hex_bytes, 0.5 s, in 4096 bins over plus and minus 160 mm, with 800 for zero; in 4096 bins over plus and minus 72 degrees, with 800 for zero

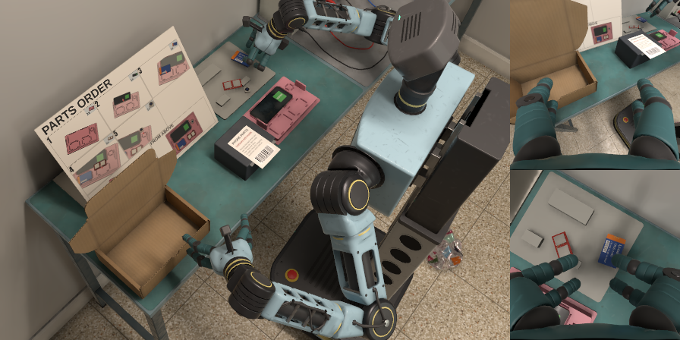R 61 1185 1081, -45 89 8, 16 0 99, 38, tips 19 -27 112, 19 27 112, -19 27 112, -19 -28 112. L -11 1095 484, -30 56 77, 93 -2 38, 112, tips 19 66 131, 19 -66 131, -19 -66 131, -19 66 131. Base. Camera 1247, 5 86 51, 100 -6 0

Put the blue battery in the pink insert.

8FA9BB90372280A9B5A618008008008008008008008008008008008008037FF804800800800000800800800800800800800800800800800800800800800
